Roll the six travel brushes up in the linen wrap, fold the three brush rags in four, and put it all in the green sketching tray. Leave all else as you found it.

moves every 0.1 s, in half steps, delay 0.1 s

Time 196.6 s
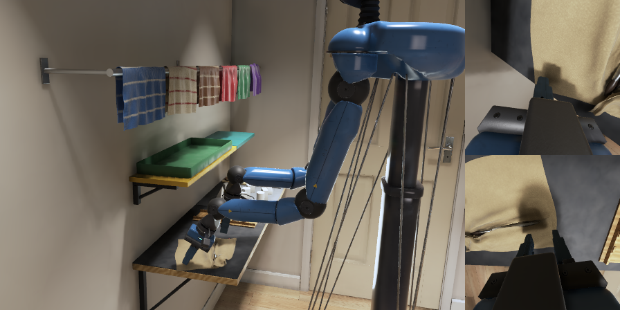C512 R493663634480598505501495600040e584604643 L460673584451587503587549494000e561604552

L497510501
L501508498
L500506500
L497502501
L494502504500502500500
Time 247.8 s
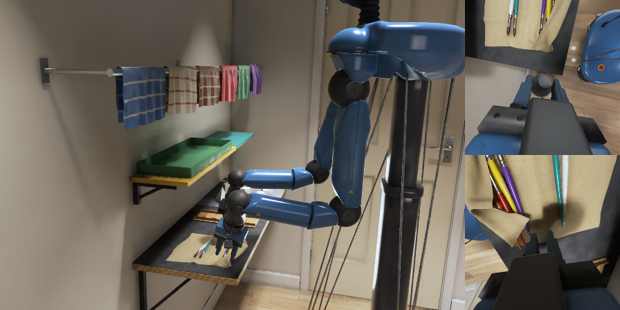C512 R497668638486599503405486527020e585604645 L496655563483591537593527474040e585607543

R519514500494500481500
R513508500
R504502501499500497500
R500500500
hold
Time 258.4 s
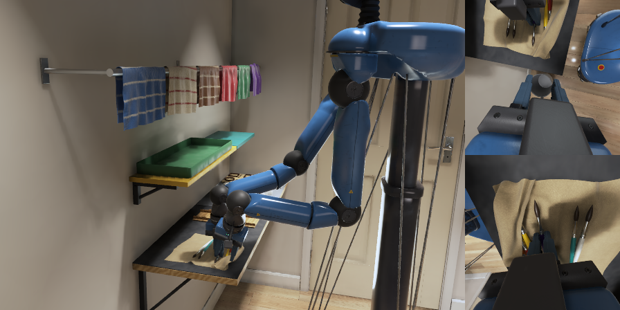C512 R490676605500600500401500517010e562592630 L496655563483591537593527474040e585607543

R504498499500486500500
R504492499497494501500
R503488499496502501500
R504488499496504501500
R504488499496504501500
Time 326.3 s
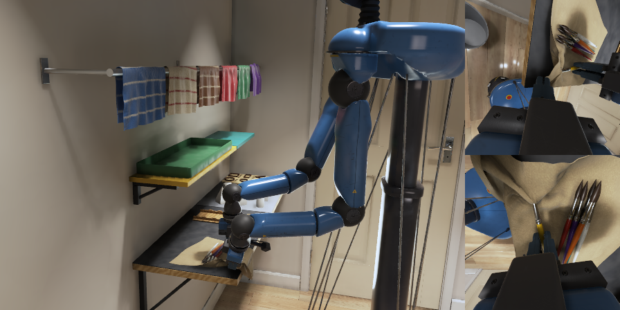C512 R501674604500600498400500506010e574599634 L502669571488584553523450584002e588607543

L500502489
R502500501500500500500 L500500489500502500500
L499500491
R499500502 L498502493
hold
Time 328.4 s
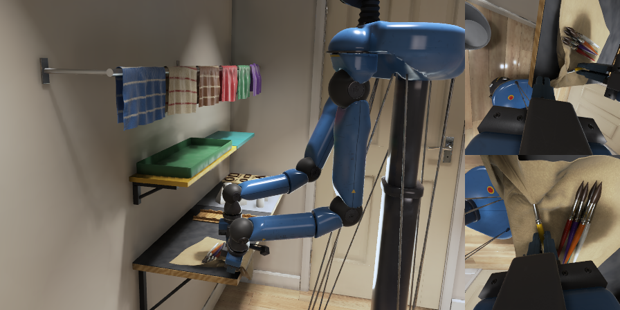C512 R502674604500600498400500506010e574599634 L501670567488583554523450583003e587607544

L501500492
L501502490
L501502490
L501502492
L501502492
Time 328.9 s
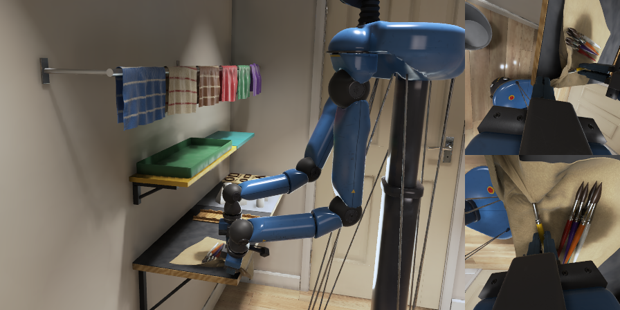C512 R502674604500600498400500505010e574599634 L501670565488583554523449583003e586607544

L501500492
L503500492
L502500494496500499500
L502500494
hold
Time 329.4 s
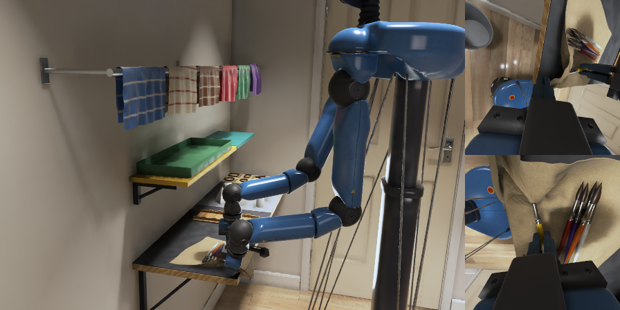C512 R502674604500600497400500505010e574599634 L501670564488583554523450583003e586607544

hold
hold
hold
L501500496498502499500
hold
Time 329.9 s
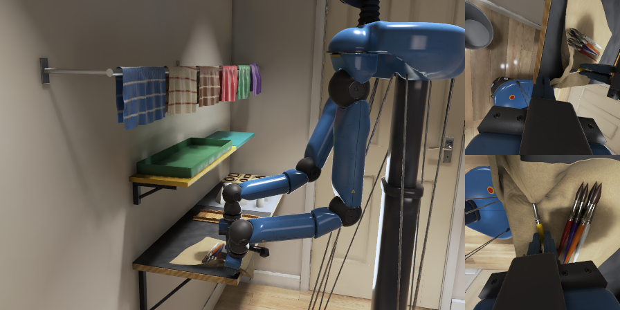C512 R502674604500600497400500505010e574599634 L501670564488583554523450583003e586607544

hold
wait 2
L502500494
L501502492
L501502492
L501500492
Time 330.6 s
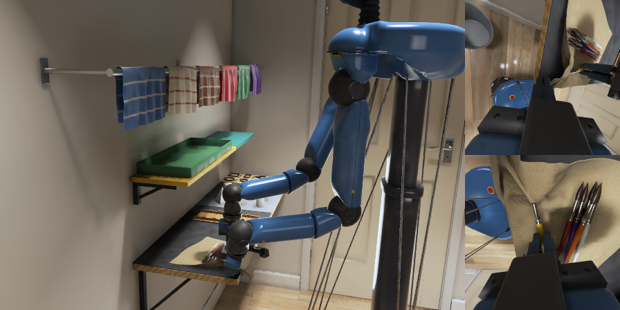C512 R502674604500600497400500505010e574599634 L501671564488583554523449583003e585607544

L501500490
L500500489
L500500489
L500500487
L500502487
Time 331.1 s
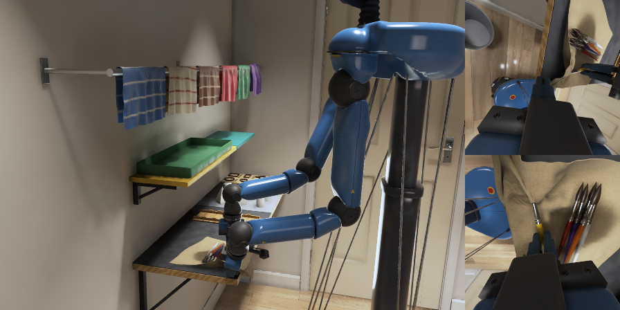C512 R502674604500600497400500505010e574599634 L500671562488583554523449583004e585607544

L500502487
L500500487
R500500500500500500500 L500500500500500500500
L501498503498500499500
hold
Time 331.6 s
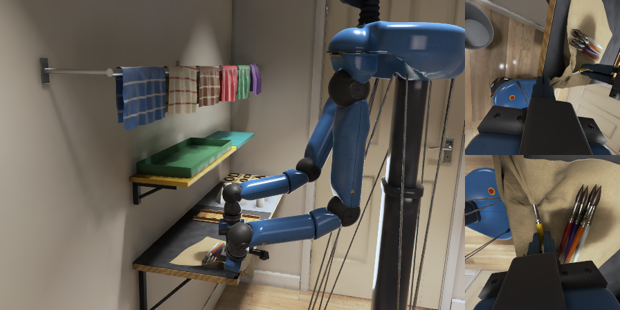C512 R502674603500600496400500505010e574599634 L500671562488583555523449583003e585607544

hold
hold
hold
hold
L499498496496502501500
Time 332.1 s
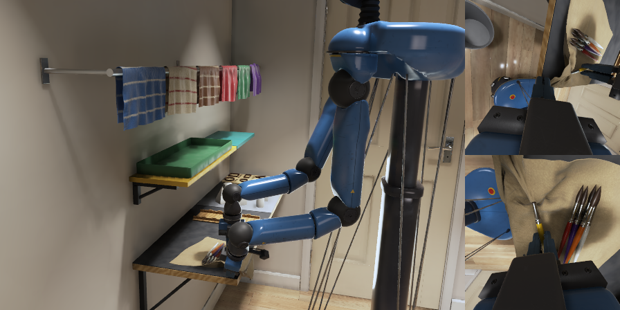C512 R501674603500600496400500505010e574599634 L500671562488583554522449583003e585607544

hold
hold
L501500496
hold
hold
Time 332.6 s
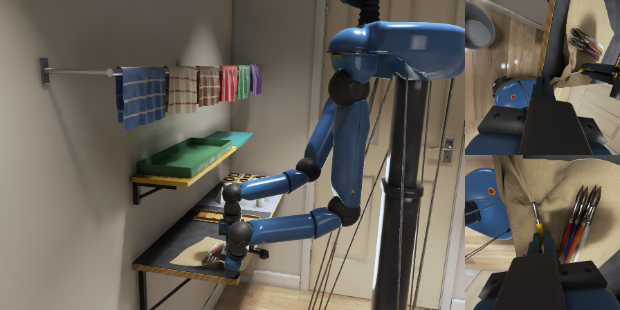C512 R501674603500600496400500505010e574599634 L500671562488584553523450583003e585607544

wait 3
L499498496
L499496496
L499494496
L501494496
L501492496
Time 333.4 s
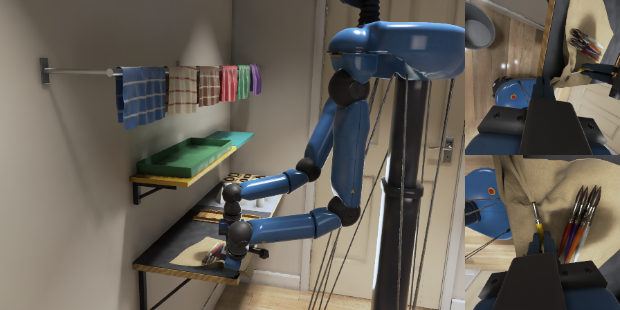C512 R501674603500600496400500505010e574599634 L500670562488584553523450583003e585607544

L499492496
L499492496
L499492496
L499492496
L499490496
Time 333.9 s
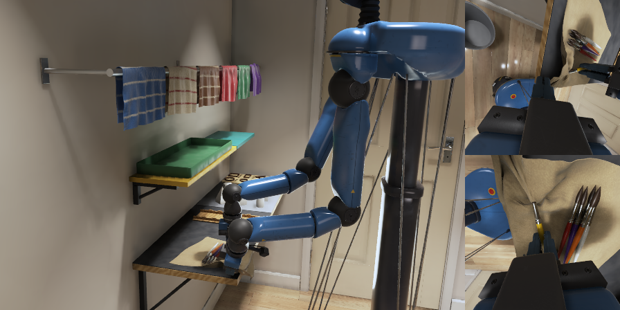C512 R501674603500600496400500505010e574599634 L500669562488584553523450583003e585607544

L499490496
L501492496
L502492494
L500492494
L499492496
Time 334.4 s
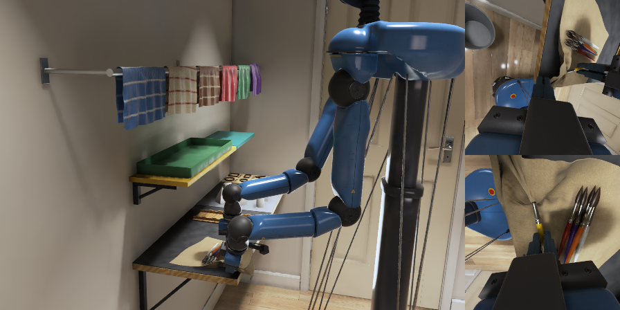C512 R501674603500600496400500505010e574599634 L500667562488584553523450583003e585607544

L499494496
L500494494
L499494491
L499496491
L500496489
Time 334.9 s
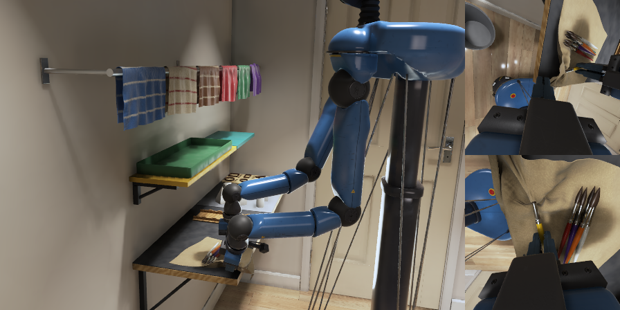C512 R501674603500600496400500505010e574599634 L500666562488584554523450583003e585607544

L500494487
L499494485
L499496485
L499496485
L498496482
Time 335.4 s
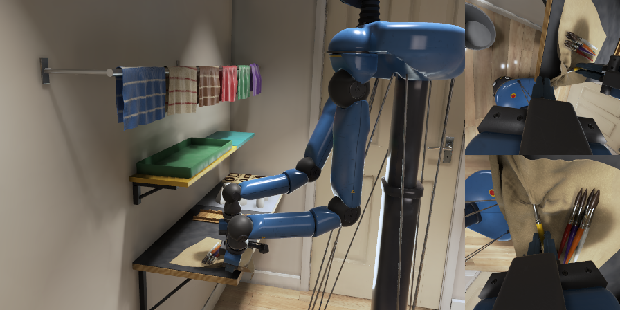C512 R501674602500600495400500504010e574599634 L500665560488583554523449583003e585607544

L499494480
L499494480
L499494480
L499496480
L497494484
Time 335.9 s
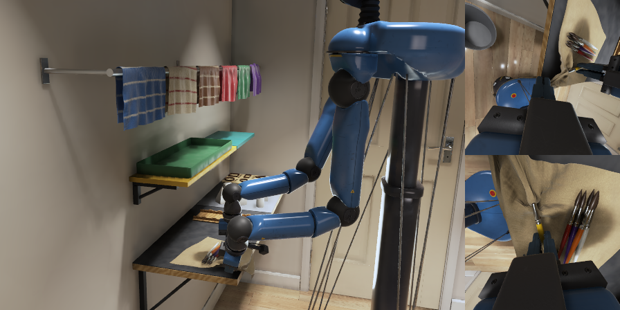C512 R501674602500600495400500504010e574599634 L499665558488583554523449583003e584607544

L498496487
L499496485
hold
hold
hold
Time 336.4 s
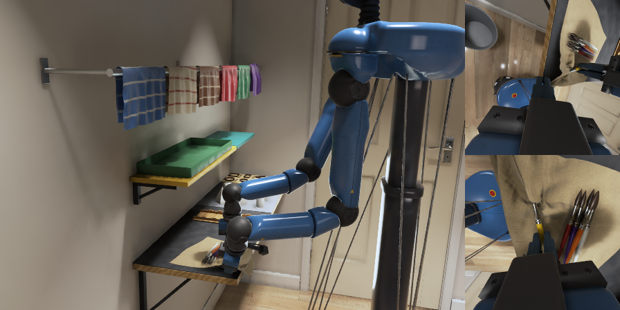C512 R501674602500600495400500505010e574599634 L499665557488583555523449583003e584607544

hold
hold
hold
hold
hold
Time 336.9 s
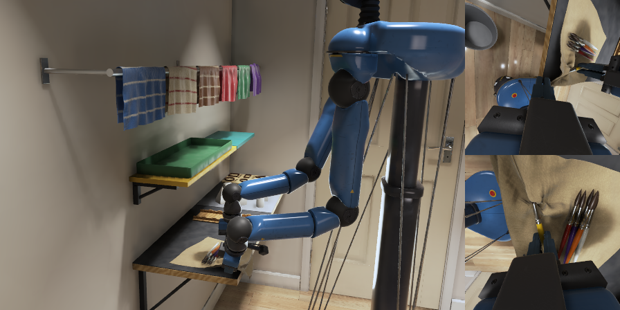C512 R501674602500600495400500505010e574599634 L499665557488583555523449583003e584607544

hold
hold
hold
hold
hold
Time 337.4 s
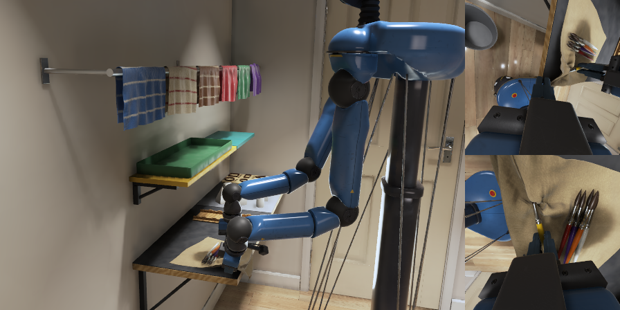C512 R501674602500600495400500505010e574599634 L499665557488583555523449583003e584607544

hold
hold
hold
R501504515506502508500 L496498488
R501504515507502517500 L493500489
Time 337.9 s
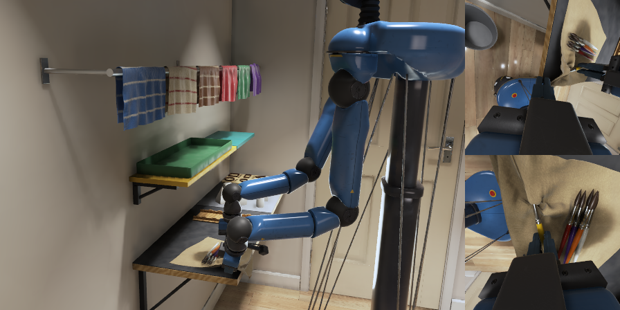C512 R501674602500600495400500505010e574599634 L499665557488583555523449583003e584607544

R504504514508500526500 L491500490
R502502513508500531500 L488500492
R502502513508500532500 L486502493
R502502511507500534500 L484502492
R500500511506500532500 L486502493
